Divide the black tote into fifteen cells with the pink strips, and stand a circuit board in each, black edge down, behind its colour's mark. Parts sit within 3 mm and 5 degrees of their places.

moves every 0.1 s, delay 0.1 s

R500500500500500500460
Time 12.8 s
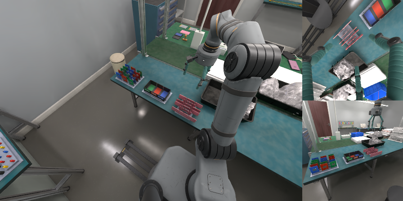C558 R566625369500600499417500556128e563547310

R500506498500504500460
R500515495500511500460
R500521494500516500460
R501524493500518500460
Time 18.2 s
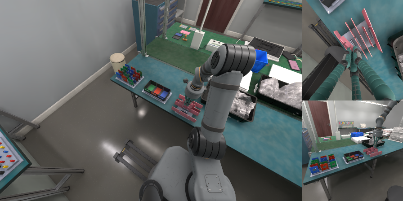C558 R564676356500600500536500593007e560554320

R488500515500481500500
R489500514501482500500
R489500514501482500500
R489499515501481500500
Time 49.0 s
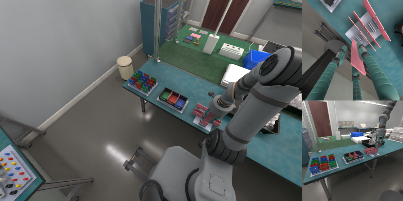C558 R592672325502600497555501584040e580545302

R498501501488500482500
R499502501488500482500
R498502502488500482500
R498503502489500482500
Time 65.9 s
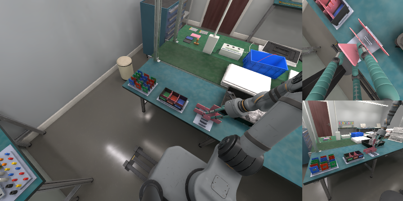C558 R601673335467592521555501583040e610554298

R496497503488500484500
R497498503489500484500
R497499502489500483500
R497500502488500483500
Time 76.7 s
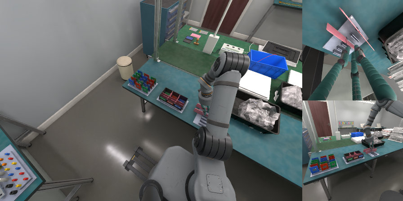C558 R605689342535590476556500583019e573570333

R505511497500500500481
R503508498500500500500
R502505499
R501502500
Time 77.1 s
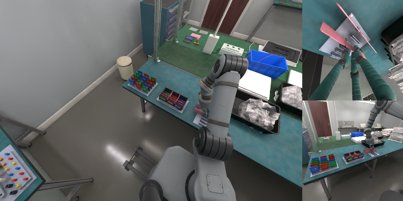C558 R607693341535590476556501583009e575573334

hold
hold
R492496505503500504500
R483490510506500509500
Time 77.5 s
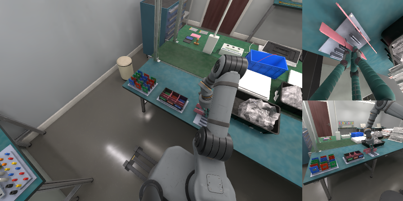C558 R607694341535590476556501583007e575573334

R479485513508500513500
R479485513509500515500
R483485511510500516500
R488486507510500516500
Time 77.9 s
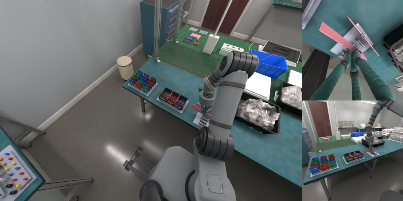C558 R598688346517598487555501583007e577563326

R493487504511500517500
R498488501511500517500
R502488499511500517500
R503489497510500517500
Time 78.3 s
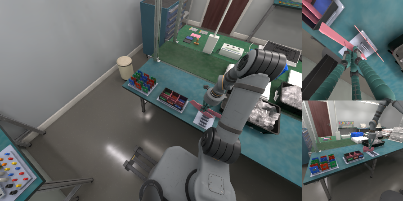C558 R596683348497600501555501583007e586558319

R505491496510500517500
R506492496511500517500
R507493495511500517500
R508494495510500517500
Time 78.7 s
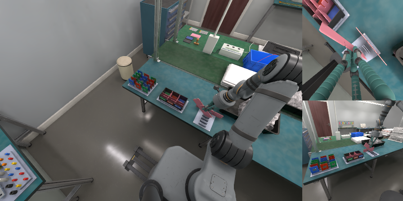C558 R598678346472594518555501583007e604558308

R508495495510500517500
R509496495511501517500
R510498494511501517500
R511499493511500516500
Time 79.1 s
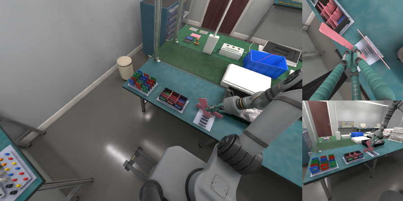C558 R602676344450581532555501583007e622565302

R511500493511500516500
R511502493511500516500
R511504493510500516500
R511505493510500515500
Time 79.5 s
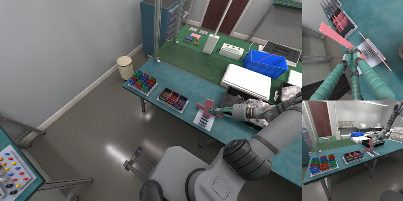C558 R606677342433560543555501584007e639580295

R509506493509501513500
R508506494507501510500
hold
R501501499501500501500
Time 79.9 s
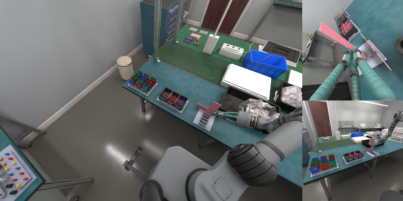C558 R610679339424542550555501583007e647593291

hold
hold
hold
hold
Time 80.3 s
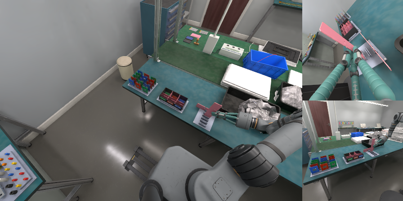C558 R610679339424542550555501583007e647593291

hold
R500500500500500500511
hold
hold
hold
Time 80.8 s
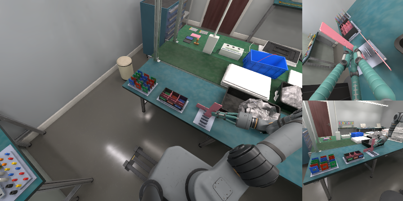C558 R610679339424542550555501583015e647593291

hold
hold
R499499501498500498522
R498497502495500493500
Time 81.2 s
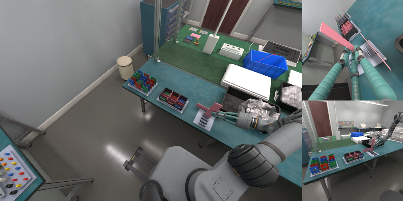C558 R610679339424542550555501583018e647593291

R496495502492500488500
R494494501490500485500
R494494501489500484500
R494494501489500484500
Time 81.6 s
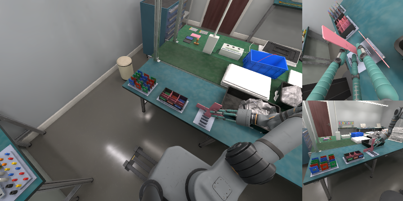C558 R608677339434561544556501583040e636575295

R495494502489499484500
R496494502489499483500
R495495502488499484500
R495495502488500484500
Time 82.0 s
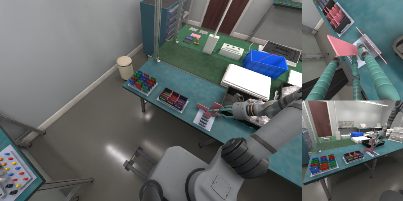C558 R607675340452582532556501583040e619561299

R496496502489500484500
R497496502489500484500
R496497502489500484500
R496498503489500483500
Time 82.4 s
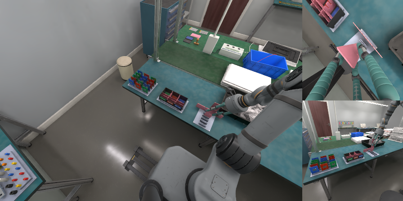C558 R605673340470593519556501583040e607554302

R496498503488499483500
R497498502488500484500
R497500502488500484500
R497501502488500483500
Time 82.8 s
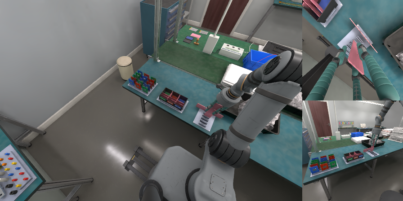C558 R604672342496600501556501583040e587552310

R497501502488500483500
R498501501488500483500
R498502501488500482500
R498502501489500482500
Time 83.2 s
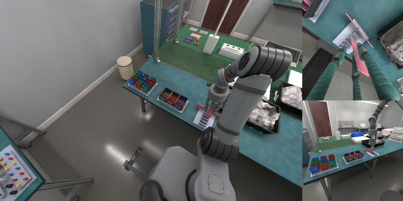C558 R602672343520597485555501583040e574556320

R497503502489500482500
R497503502488500483500
R497504501488500483500
R497504501489500483500
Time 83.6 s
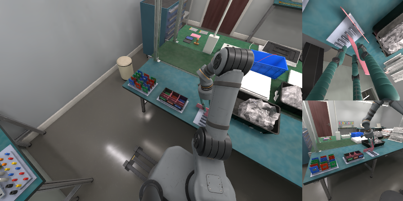C558 R601673344544585470555501583040e563565331

R496505502489500483500
R496505502489500483500
R496505503489500483500
R496505503489500483500
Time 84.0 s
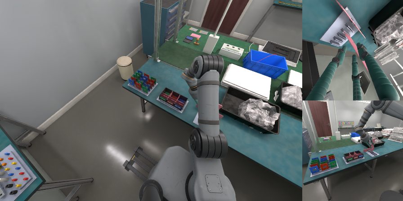C558 R600675345562565457556501583040e552582341

R497505502490499484500
R497504502491499486500
R498503501494500491500
R498502500497500496500
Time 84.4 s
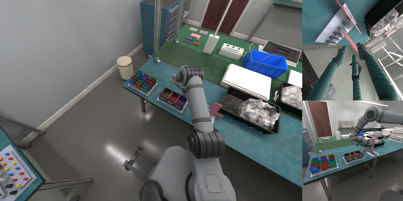C558 R598677346574546450556500583040e547597345

hold
hold
hold
hold
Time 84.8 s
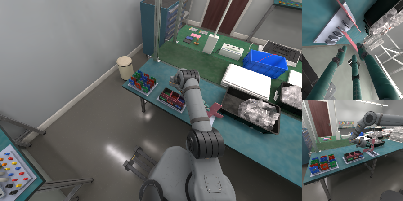C558 R598677346575542449556501583040e545600346

hold
hold
R508504498500500500484
R515507495500500500460
R514506495
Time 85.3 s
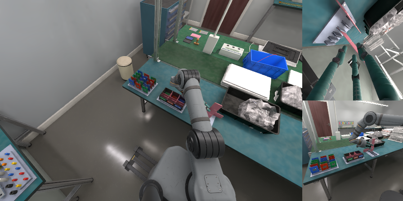C558 R601679345575542449556501583033e548601346

R508504497
R503502499
hold
hold
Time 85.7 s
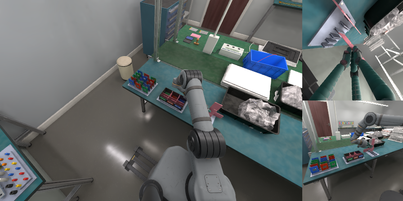C558 R603680344575542449556501583008e549601346

R501487500502500503500
R500473500504500505500
R499469500507500510500
R496472501509500513500
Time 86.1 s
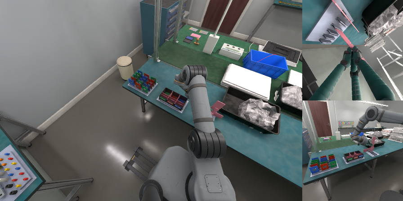C558 R603673344573548451555500583007e550593345

R492474505510501515500
R487477508510501516500
R481483512510501516500
R475490517510500516500
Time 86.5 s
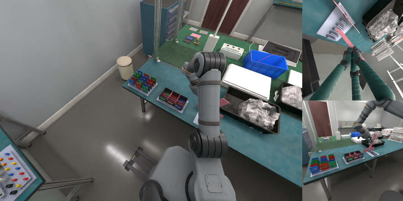C558 R598662347559570460555500583007e554570335

R470496521510500516500
R467501524511500516500
R464504526511500516500
R462505527511500517500
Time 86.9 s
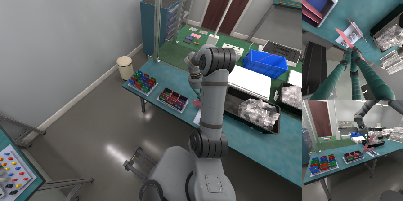C558 R583661357538589474555500583007e555561328

R460506528511500517500
R460508528511500517500
R461509528511500517500
R462510528511500517500
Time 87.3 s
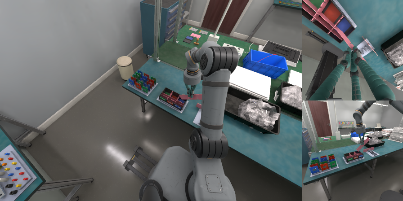C558 R568664367518598487555501583007e555560327

R464511526511500517500
R467512523511500517500
R471514520511500517500
R476517516511500517500
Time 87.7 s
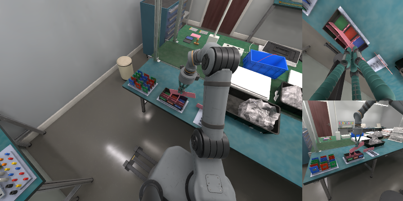C558 R553668378494600503555501583007e556560327

R482520512511500517500
R488521508511501516500
R496517504509501514500
R501513500507500510500
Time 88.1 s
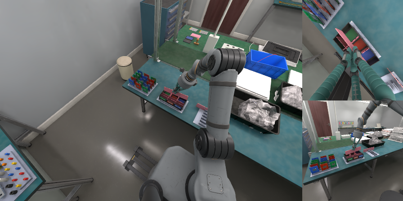C558 R546676383471594518556501583007e563563329

R501507499504500506500
R500504499
hold
hold
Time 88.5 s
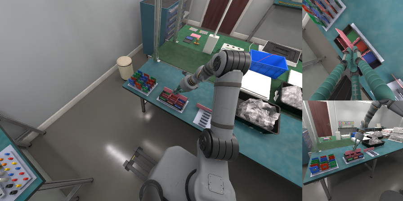C558 R546679383465591523556501583007e569565330

hold
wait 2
R500507500
R500514500
R500518500
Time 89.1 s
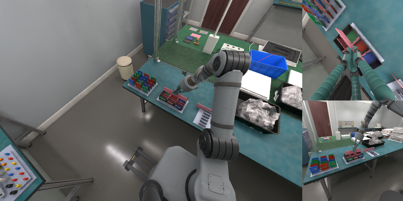C558 R546681383465591523556501583007e569567331

R501518500
R500518500
R500517500
R500515500
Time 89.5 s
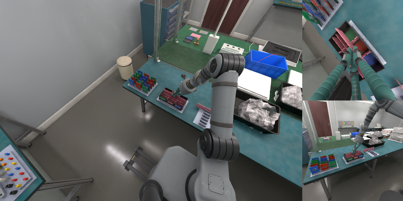C558 R546688383464591522556501583007e570571334

R500511500
R500506500
hold
hold
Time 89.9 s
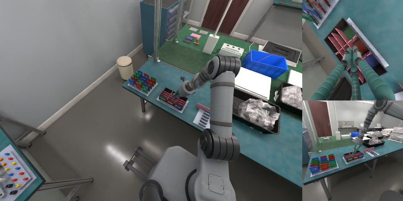C558 R546692383464591523556501583007e570575336

R500501500500500500510
R500501500500500500505
hold
hold
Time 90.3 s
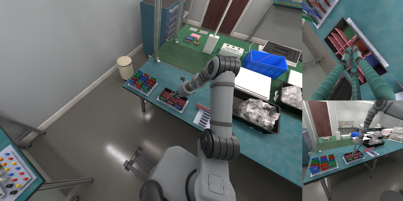C558 R546693383465591523556501583012e570575336

hold
hold
R505488497
R512477493500500499507
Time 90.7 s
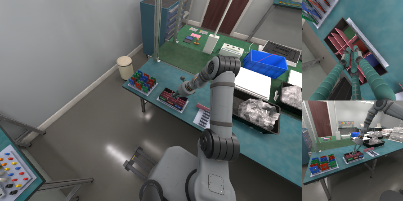C558 R547692383464591523556501583012e570573335

R525476486497500495500
R536483481493500490500
R542493480490500487500
R544501481489500485500
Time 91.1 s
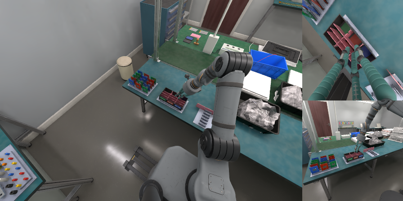C558 R556684378471594519556500583019e572566330

R545504481489500484500
R545503481489500484500
R545503480489500484500
R546503480489500483500
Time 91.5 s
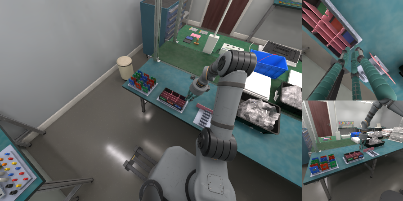C558 R575684369492600504556501583019e573565329

R546502480489500483500
R545502481489500483500
R545502481489500483500
R543503481490500484500
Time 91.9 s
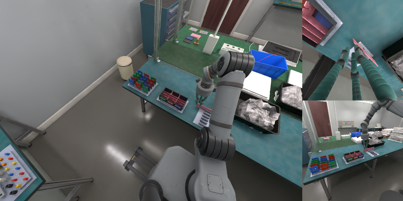C558 R594685361515598489556501583019e574568331

R538504484491500486500
R530506487493500489500
R517505492
R506502497499499497500
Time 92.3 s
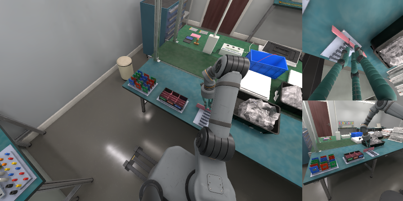C558 R611687354534591476556501583019e577574334

R500500500
hold
hold
hold
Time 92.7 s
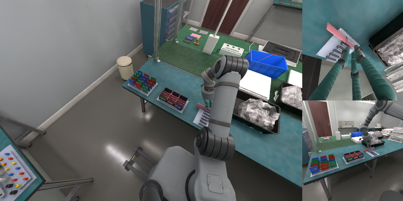C558 R612687353535591476555500583019e576574335

hold
R503507498
R505513496
R506514496
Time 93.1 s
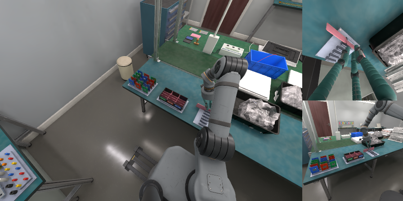C558 R613689353535590476555500583019e577575335

R505512497500500500481
R503508498
R502505499
hold
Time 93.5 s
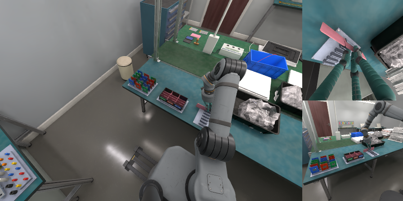C558 R614693352535590476555500583008e579578336

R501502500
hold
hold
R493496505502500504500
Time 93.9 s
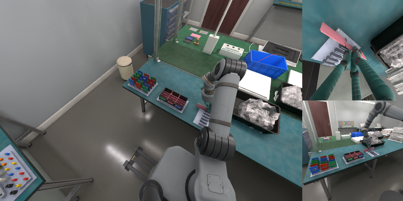C558 R614694352535590476555500583007e579578336

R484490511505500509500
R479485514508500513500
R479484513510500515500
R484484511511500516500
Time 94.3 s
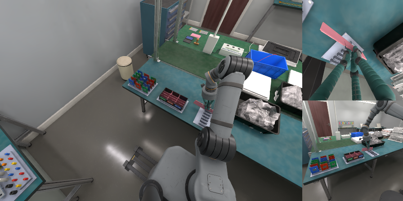C558 R607689356523596484555501583009e579573333

R489486508511500516500
R494487504511501517500
R498487501511500517500
R501488499511500517500
